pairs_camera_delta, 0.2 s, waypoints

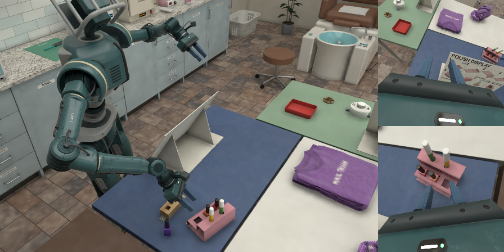R 11 284 1194, 62 69 37, -18 58 -79, 40. L 62 -334 1562, 70 71 3, -50 52 -69, 40. Base. Camera 1841, -2 -81 -59

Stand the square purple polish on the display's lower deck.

R: position x=-57 y=+10 z=-20 rotation rx=+1.0 ry=+1.9 rz=+5.9 | L: position x=+0 y=+0 z=+0 | base forward=+0 left=+0 turn_left=+0.0
